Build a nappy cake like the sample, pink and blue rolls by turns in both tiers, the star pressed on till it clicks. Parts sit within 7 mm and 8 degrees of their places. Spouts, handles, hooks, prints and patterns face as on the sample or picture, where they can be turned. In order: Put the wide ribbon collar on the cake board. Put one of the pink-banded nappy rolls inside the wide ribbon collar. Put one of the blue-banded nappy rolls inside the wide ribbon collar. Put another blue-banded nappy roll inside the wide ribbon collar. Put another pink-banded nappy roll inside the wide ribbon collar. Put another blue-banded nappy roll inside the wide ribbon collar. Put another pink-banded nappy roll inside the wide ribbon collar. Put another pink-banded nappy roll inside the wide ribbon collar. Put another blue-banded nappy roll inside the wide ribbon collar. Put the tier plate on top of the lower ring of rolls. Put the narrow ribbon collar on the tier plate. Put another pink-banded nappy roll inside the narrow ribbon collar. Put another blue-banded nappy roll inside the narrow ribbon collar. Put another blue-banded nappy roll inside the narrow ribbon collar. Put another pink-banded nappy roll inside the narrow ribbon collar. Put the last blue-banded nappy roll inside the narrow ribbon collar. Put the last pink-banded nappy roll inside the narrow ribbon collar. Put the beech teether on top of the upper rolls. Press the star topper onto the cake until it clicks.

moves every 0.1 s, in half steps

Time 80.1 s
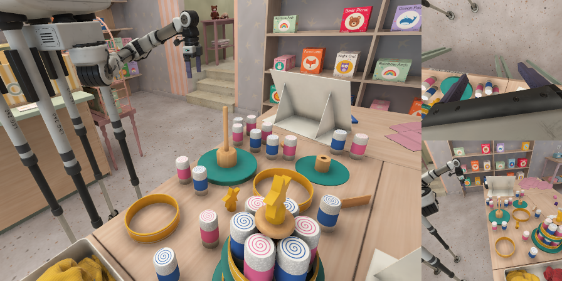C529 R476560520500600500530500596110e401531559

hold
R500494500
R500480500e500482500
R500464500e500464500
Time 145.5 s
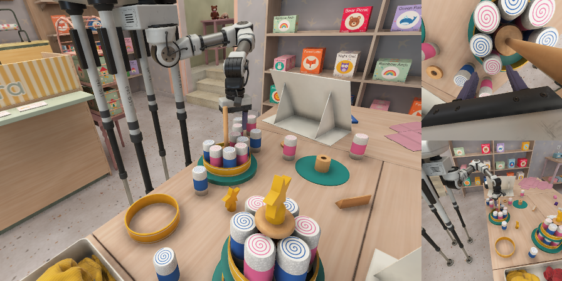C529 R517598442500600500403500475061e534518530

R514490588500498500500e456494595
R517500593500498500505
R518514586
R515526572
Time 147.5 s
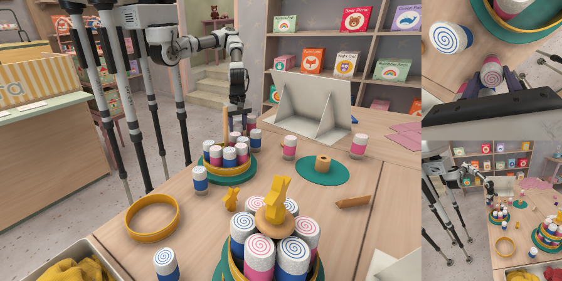C529 R522612469500600499404499473045e520525555

hold
hold
hold
hold
hold
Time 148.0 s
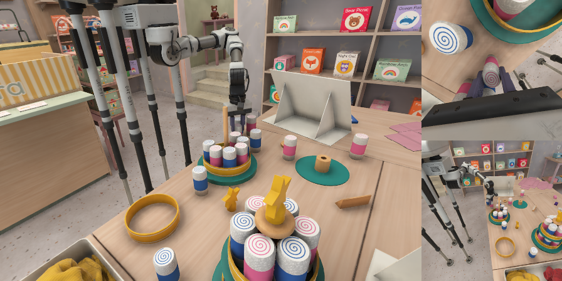C529 R522612469500600499404499473033e520525555

R499476499
R497450497500500500497
R489422489
R477408477
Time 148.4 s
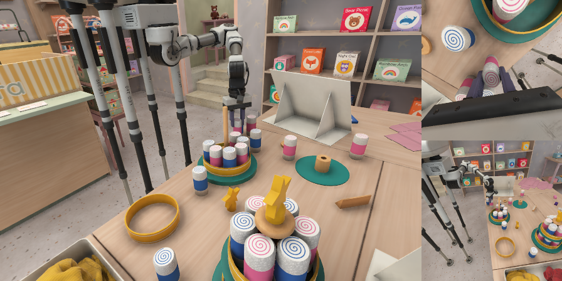C529 R521603468500600499404500473034e520519555

R468406465500502500500e510458476
R458412455
R452420446
R448428439500502500500
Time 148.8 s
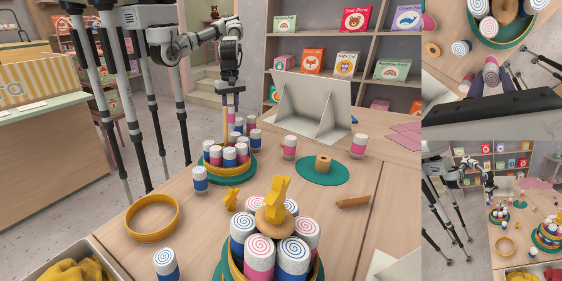C529 R513584460500600499404500474033e523510548

R444450429
R442474425500502500500
R442496428
R448508436
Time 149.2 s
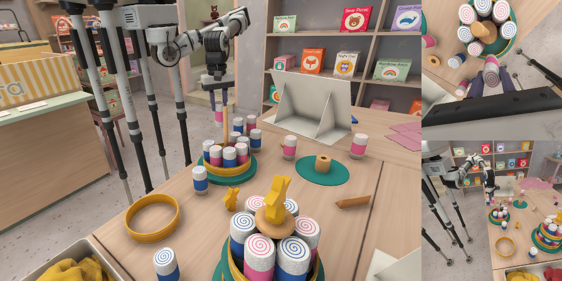C529 R501578445501600500403501475033e531504528

R461514452
R475514469
R486508486
hold
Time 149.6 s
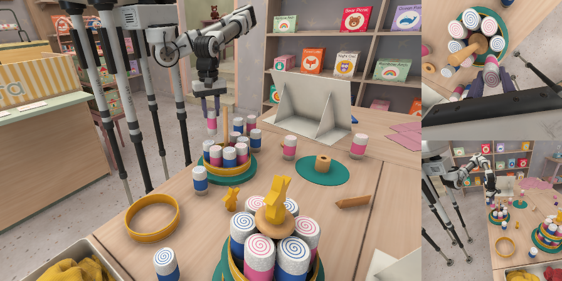C529 R496580438501600500403501475033e535504516

R500500500
hold
R500504500
R501518499500502503500
